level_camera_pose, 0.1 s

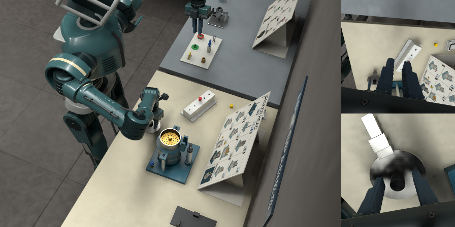R -46 1409 1016, -1 100 0, 81 1 -58, 46. L 162 1129 1350, 6 96 -26, 86 -18 -48, 15. Base. Camera 2294, 3 79 61, 100 -3 0
R489852504499600500581501442046 L541782587506596474586482452015 B500500500

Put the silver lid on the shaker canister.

R488852504499600500581501442006
